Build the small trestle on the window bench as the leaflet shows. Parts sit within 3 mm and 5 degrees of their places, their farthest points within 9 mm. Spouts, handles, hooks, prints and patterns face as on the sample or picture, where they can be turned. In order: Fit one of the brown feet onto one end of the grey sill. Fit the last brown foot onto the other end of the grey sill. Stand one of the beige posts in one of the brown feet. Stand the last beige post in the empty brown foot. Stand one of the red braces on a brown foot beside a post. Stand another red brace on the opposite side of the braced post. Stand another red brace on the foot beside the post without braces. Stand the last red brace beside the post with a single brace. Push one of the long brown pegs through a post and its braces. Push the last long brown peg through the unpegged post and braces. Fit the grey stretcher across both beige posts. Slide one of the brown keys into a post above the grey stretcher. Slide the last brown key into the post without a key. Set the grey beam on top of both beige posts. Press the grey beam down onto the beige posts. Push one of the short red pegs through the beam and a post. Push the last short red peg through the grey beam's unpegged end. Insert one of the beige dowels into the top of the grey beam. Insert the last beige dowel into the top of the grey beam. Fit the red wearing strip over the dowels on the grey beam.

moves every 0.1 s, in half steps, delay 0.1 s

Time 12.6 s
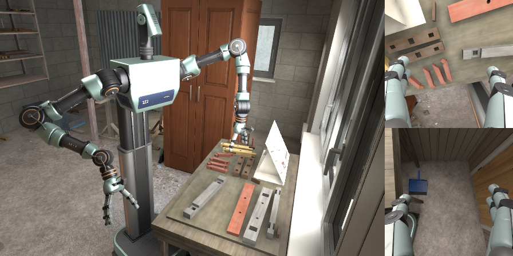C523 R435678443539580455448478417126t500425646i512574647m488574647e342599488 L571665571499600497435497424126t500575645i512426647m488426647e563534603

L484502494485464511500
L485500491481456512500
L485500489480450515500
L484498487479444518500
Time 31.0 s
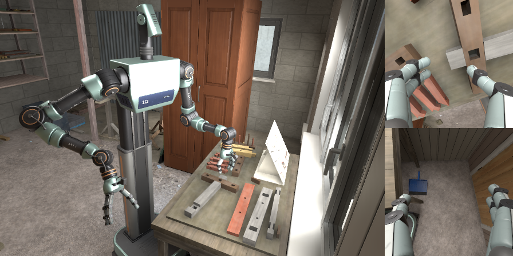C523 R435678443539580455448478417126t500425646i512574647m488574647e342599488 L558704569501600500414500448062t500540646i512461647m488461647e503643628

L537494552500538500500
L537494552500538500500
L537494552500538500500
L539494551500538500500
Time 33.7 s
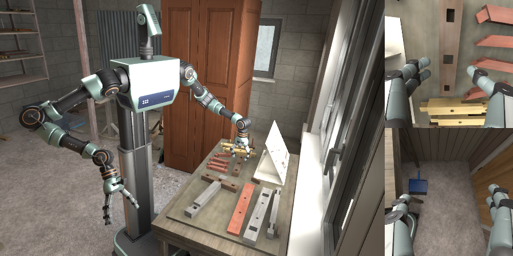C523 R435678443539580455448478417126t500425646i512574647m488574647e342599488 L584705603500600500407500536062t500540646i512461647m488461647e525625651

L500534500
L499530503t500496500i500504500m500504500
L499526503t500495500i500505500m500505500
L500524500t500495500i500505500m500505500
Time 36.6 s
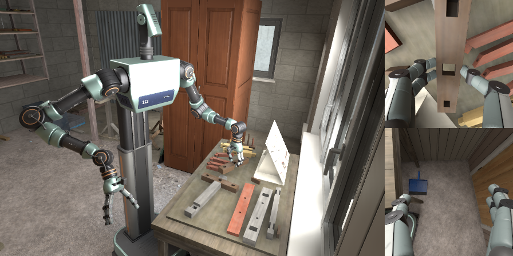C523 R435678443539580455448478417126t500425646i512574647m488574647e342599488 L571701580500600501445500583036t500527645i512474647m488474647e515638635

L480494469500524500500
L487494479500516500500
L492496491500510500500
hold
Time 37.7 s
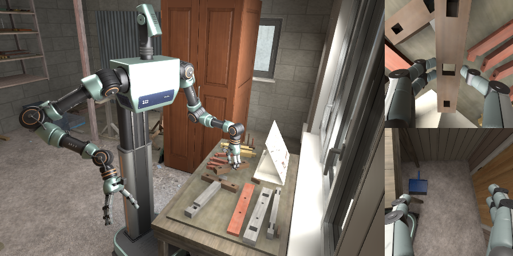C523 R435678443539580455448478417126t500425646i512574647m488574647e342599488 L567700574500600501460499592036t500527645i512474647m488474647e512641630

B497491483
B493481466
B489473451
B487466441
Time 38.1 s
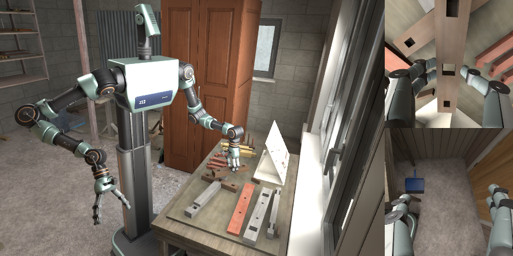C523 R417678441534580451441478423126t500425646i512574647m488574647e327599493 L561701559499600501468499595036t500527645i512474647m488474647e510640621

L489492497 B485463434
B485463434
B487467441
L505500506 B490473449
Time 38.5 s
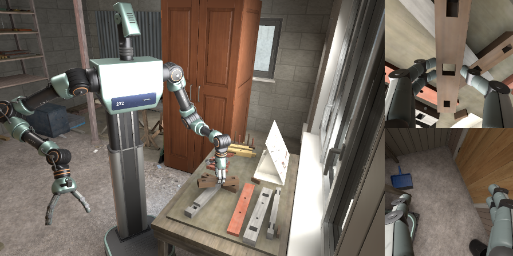C523 R373679440525580446427479435126t500425646i512574647m488574647e297598509 L537700529501600501487499599036t500527645i512474647m488474647e500640599

B493481464
L508502503498500501500 B496491482
L506500503m500526490
hold
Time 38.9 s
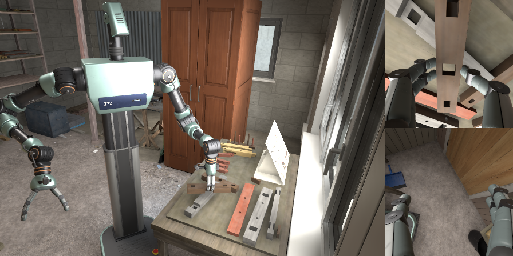C523 R359678443521580444423479440126t500425646i512574647m488574647e288599517 L528700520500600501494499600036t500527645i512474647m488474647e497640592

hold
hold
L494496500
hold
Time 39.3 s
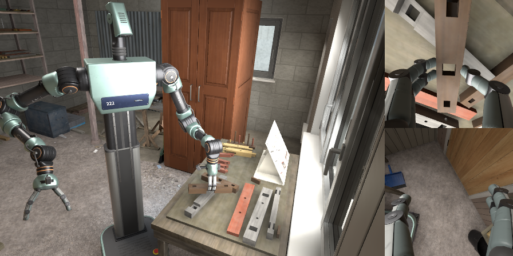C523 R361678443521580444423478440126t500425646i512574647m488574647e288599517 L529701520500600501494499600036t500527645i512474647m488474647e497640593

hold
hold
hold
L493498496500506500500
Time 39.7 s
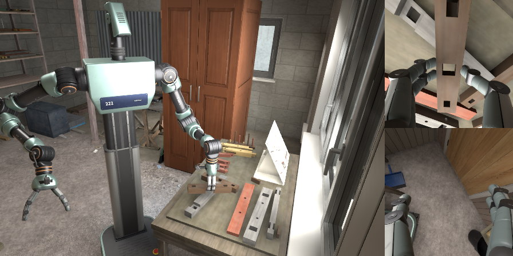C523 R360678443521580444423478440126t500425646i512574647m488574647e288599517 L529701520500600501494499600036t500527645i512474647m488474647e497640593

L484498485500514500500
L474496475499524499500
L467496471497530500500
L466496466497532500500
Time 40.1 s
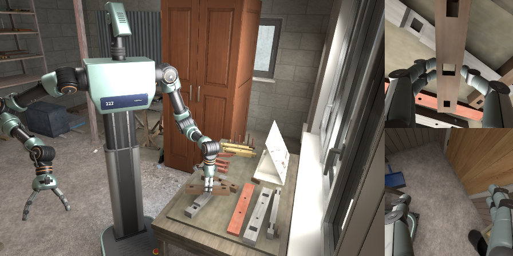C523 R360678443521580444423478440126t500425646i512574647m488574647e288599517 L524701515500600500509500600036t500527645i512474647m488474647e491643588

L464498465500534500500
L463498466500534500500
L462498465497534500500
L464498465497534500500
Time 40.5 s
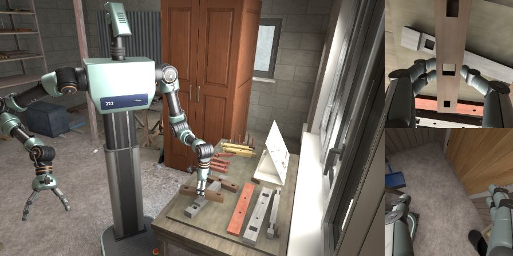C523 R360678443521580444423478440126t500425646i512574647m488574647e288599517 L516701507500600499534501594036t500527645i512474647m488474647e483645580

L464498465499534501500
L470498471500528500500
L475502476499522499500
L485514487497514500500
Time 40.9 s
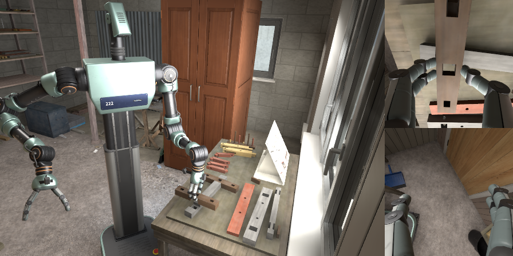C523 R360678443521580444423478440126t500425646i512574647m488574647e288599517 L510701500500600499553501585036t500527645i512474647m488474647e476646573

L493522496499508501500
L499516501
hold
hold
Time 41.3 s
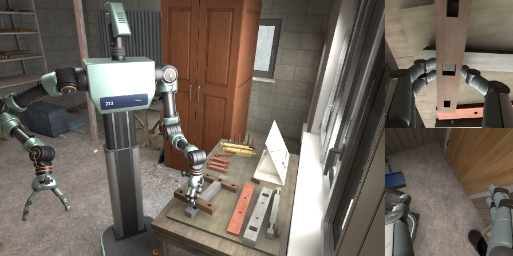C523 R360678443521580444423478440126t500425646i512574647m488574647e288599517 L509705499499600498556502583036t500527645i512474647m488474647e475646572

hold
L500506503
L503512503500500497500
L503514503
L501510501500500500500
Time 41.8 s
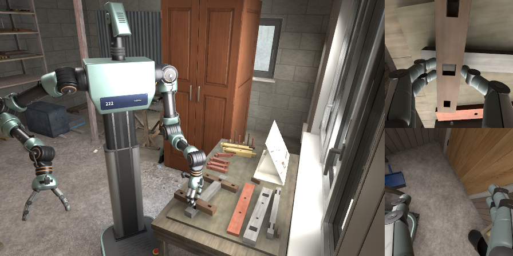C523 R360678443521580444423478440126t500425646i512574647m488574647e288599517 L509707499501600499556501583036t500527645i512474647m488474647e474646572

L500510503
L500510503
L500508503
hold
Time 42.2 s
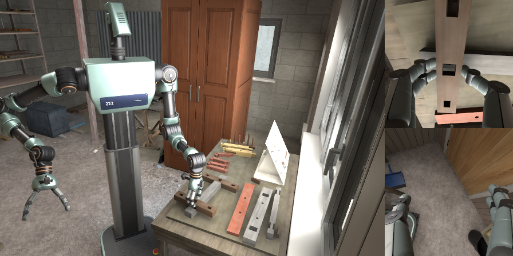C523 R360678443521580444423478440126t500425646i512574647m488574647e288599517 L509709499500600499556501583036t500527645i512474647m488474647e475646572

Lt500469487m500526489
hold
hold
L500504503
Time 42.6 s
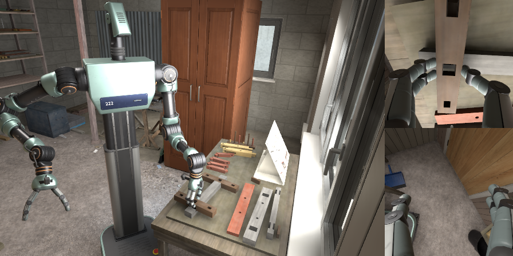C523 R360678443521580444423478440126t500425646i512574647m488574647e288599517 L509709499500600499556501583036t500527645i512474647m488474646e475646572

L500506503
L500508503
L500510503
hold
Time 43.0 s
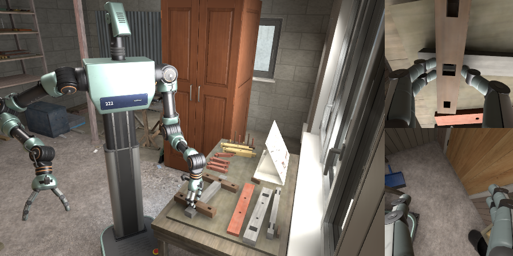C523 R360678443521580444423478440126t500425646i512574647m488574647e288599517 L509710499500600499556501583036t500527645i512474647m488474646e474646571

hold
hold
L501504501500500503500
L501506501501500504500
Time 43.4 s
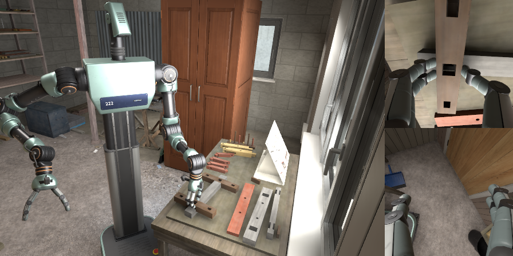C523 R360678443521580444423478440126t500425646i512574647m488574647e288599517 L509711499500600499556501583036t500527645i512474647m488474646e475646571

L501508501
L500510503
hold
hold
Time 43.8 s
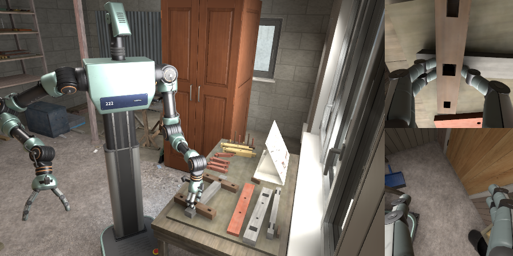C523 R360678443521580444423478440126t500425646i512574647m488574647e288599517 L509712499499600500556501583036t500527645i512474647m488474646e475646571

L501502504
hold
Lt500476492i500520494m500520494
Lt500492498i500507498m500507498
L501500501t500501500i500499500m500499500
Lt500502500i500498500m500498500
L501498501t500503500i500497500m500497500
L500488503t500503500i500497500m500497500
L500480503t500501500i500505500m500504500
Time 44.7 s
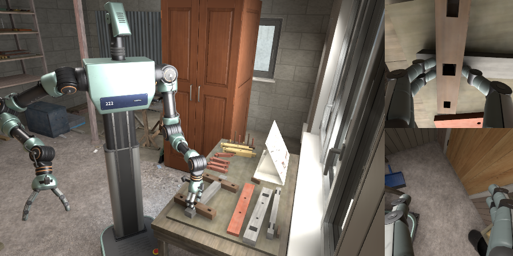C523 R360678443521580444423478440126t500425646i512574647m488574647e288599517 L509711499499600500556501583044t500531645i512470647m488470646e475646571

L500480503500500497500i500512500m500512500
L501484504i500512500
L500490503t500493499i500504499m500503499
L500498503501500499500t500484497i500507497m500506498
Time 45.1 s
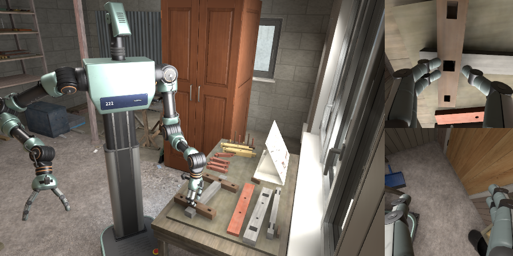C523 R360678443521580444423478440126t500425646i512574647m488574647e288599516 L509708499500600500556500583034t500531645i512480647m488480647e475646571

L500506503t500484497i500507497m500506498
L501512501t500501501i500502501m500501501
L501516501t500500503i500499502m500500502
L501518504t500497500i500502500m500503500
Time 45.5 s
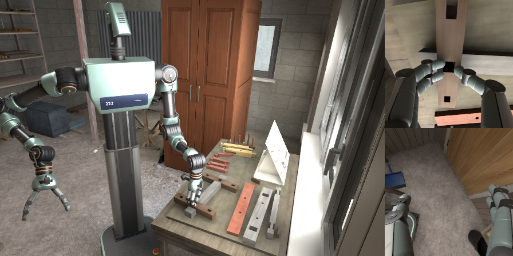C523 R360678443521580444423478440126t500425646i512574647m488574647e288599517 L509710499500600500556499583019t500521645i512485646m488484646e474646571

L501520504t500482493i500511496m500512496
L501520504t500476489i500517493m500518493
L499520501t500482492i500511496m500512495
L499516499t500494498i500501500m500501500
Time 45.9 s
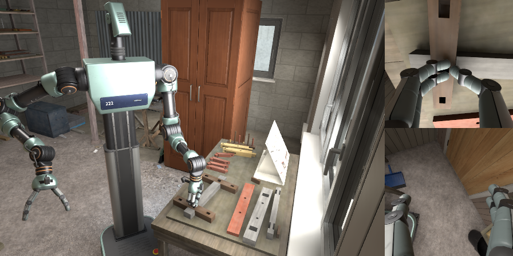C523 R360678443521580444423478440126t500425646i512574647m488574647e288599517 L509714500501600500556499583000t500506640i512497641m488497641e475646570

L499512501t500503502i500494503m500494503
Lt500506503i500492504m500492504
Lt500508504i500491505m500491505
Lt500509504i500490504m500490504
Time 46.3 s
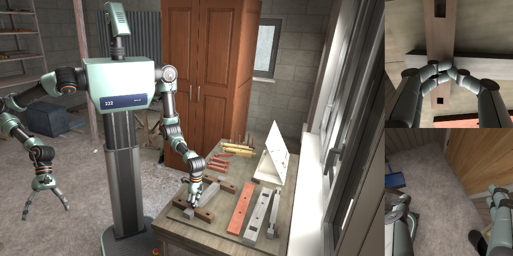C523 R360678443521580444423478440126t500425646i512574647m488574647e288599517 L509714499501600500556499583000t500507640i512496641m488496641e475646570

L500512503t500510505i500490505m500489505
L501500504t500511505i500490505
L501486504500500500500i500490504
L503470506t500509504i500490503m500491503
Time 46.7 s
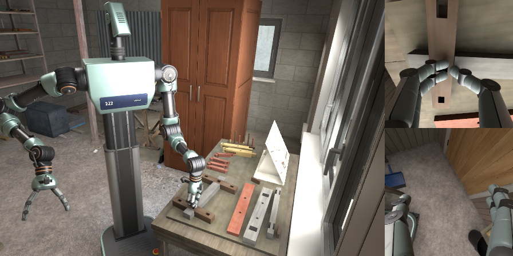C523 R360678443521580444423478440126t500425646i512574647m488574647e288599517 L509712499501600500556499583011t500515644i512488645m488487645e474646570

L501450504
L498436507i500497501m500498501
L496428507
L496422507t500499500
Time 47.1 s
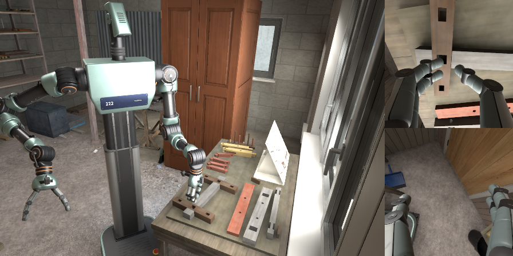C523 R360678443521580444423478440126t500425646i512574647m488574647e288599516 L509702500501600500556499583019t500519646i512483647m488483647e474646572

L494424508
L497438508
L500458506
L500476503
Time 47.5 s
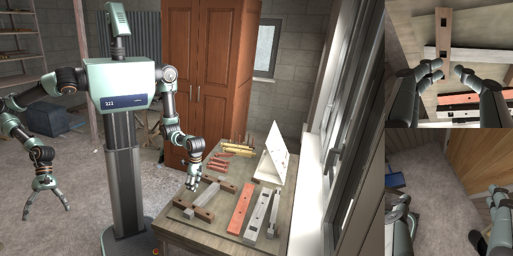C523 R360678443521580444423478440126t500425646i512574647m488574647e288599517 L508686501501600500556499583018t500518646i512482647m488483647e474646571

L500492503
L500500503500502500500
hold
hold
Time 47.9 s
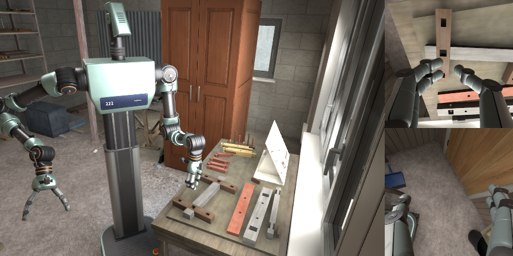C523 R360678443521580444423478440126t500425646i512574647m488574647e288599516 L508686501501600500557499582018t500518646i512482647m488483647e474646571

hold
B499503503
B498509508
B496516514
B495522519
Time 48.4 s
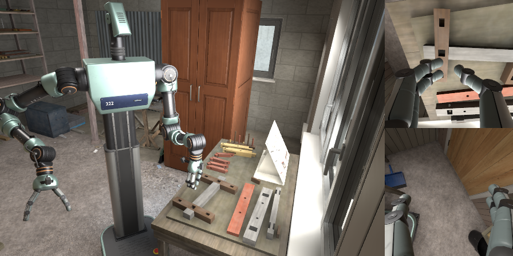C523 R363679443522580445424479439126t500425646i512574647m488574647e292599516 L510685504501600500556499583018t500518646i512482647m488483647e477646575

B493528524
B491534530
B489539535
B488543539
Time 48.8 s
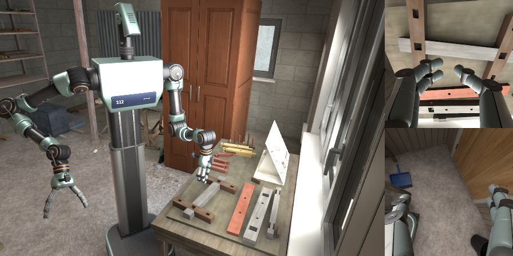C523 R384678449526580446429479433126t500425646i512574647m488574647e308599516 L526686521501600500549499587018t500518646i512482647m488483647e487646591

B486549544
B485553548
Lt500501500 B484556550
B482560554
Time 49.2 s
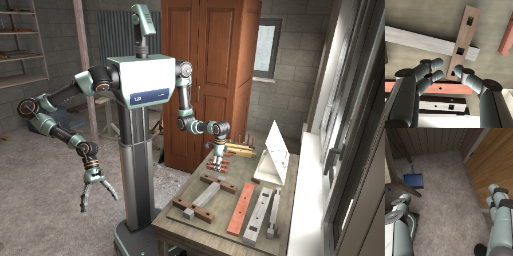C523 R417678462533580450438478424126t500425646i512574647m488574647e334599519 L547686553501600500537499593018t500518646i512482647m488483647e501646617

B481565558
B481565559
B480569562
B479569562
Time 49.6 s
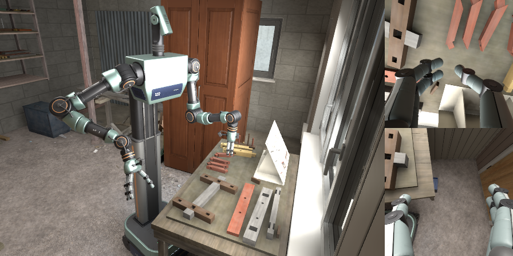C523 R457679486541580457453478415126t500425646i512574647m488574647e365599527 L569686598501600501520499598019t500518646i512482647m488483647e512646654

B479570563
B479569562
B478571565
B478571564
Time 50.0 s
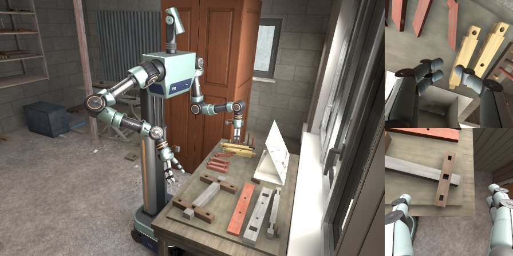C523 R494679519549580466470479407126t500425646i512574647m488574647e397599542 L584686650501600501501499600019t500518646i512482647m488483647e516646695

B480567560
B481565558
B482563557
B482560555
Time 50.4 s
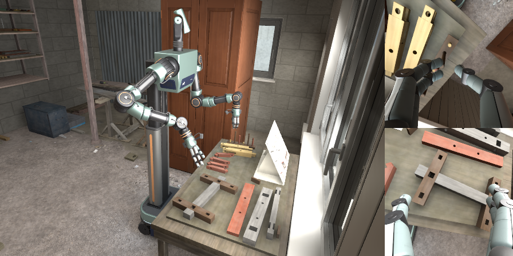C523 R524678558554580475487478403126t500425646i512574647m488574647e424599562 L588686703500600500483500598019t500518646i512482647m488483647e514646734

B484555550
B485552547
B487549544
B488544540
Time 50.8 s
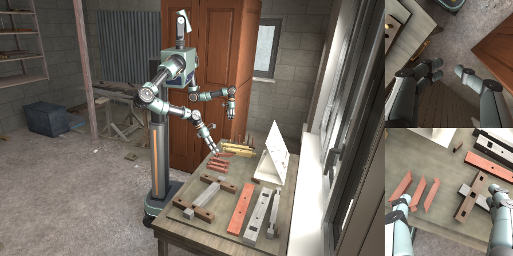C523 R543678593557580483502478402126t500425646i512574647m488574647e442599581 L584686746500600501468500595019t500518646i512482647m488483647e507646764

B489539535
B491533529
L497496497 B493528524
B495521519
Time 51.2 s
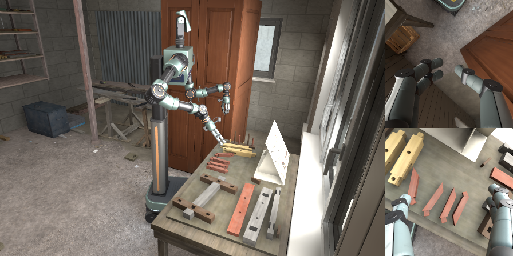C523 R552678618559580489512478403126t500425646i512574647m488574647e453599595 L578686775500600500459500591019t500518646i512482647m488483647e500646783

B496515514
B498509508
hold
hold
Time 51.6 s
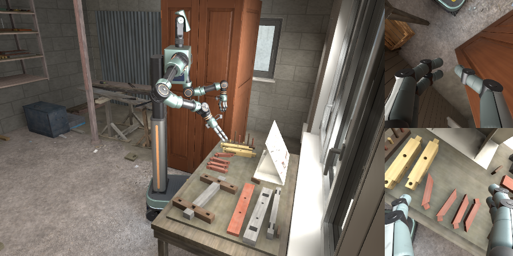C523 R555678627559580491515478404126t500425646i512574647m488574647e456599599 L575686784500600501455500589019t500518646i512482647m488483647e497646788

R512508502501506503500t500501500i500499500m500499500
R526516511504510506500t500510500i500490500m500490500
R538522525508514509500t500512500i500488500m500488500
R544526531509516511500t500511499i500489499m500489499
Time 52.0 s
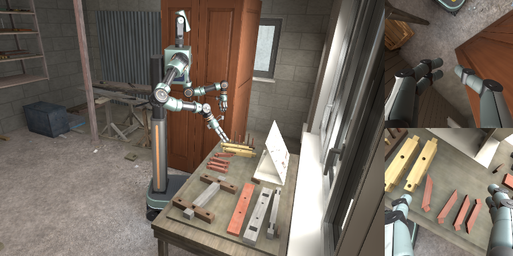C523 R559681627556582490511481402119t500431646i512567647m488567647e453617612 L575685783500600501455499590019t500518646i512482647m488483647e498646788

R558532536510520514500t500508499i500490499m500490499
R569540540511524516500t500506500i500489500m500489500
R577546542513526519500t500506500i500488500m500488500
R579548543515528520500t500506500i500487500m500487500
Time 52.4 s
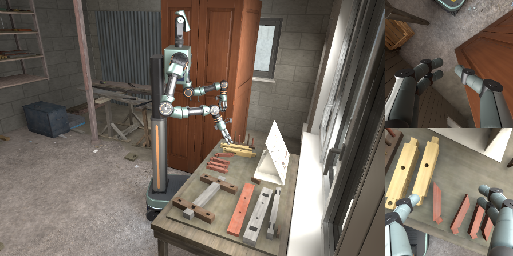C523 R572689635545589489497490401095t500442646i512554647m488554647e470641639 L575686784500600501455499590019t500518646i512482647m488483647e497646788

R580550545515528520500t500507500i500488500m500488500
R574546543513528519500t500508500i500488500m500488500
R564536536511524516500t500509500i500488500m500488500
R545526523509516511500t500509500i500494500m500494500
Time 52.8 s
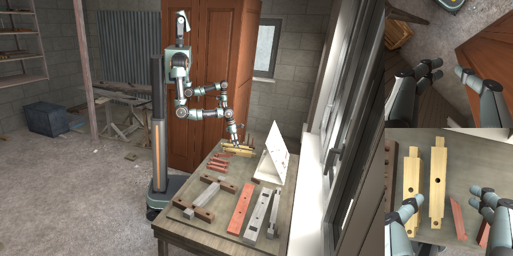C523 R589700644529595491477498403071t500451646i512539647m488539647e495644655 L575686784500600501455499590019t500518646i512482647m488483647e497646788

R523514512504508506500t500509500i500495500m500495500
R505504504502504501500t500509500i500496500m500496500
Rt500504500i500499500m500499500
Rt500510498i500491498m500491498
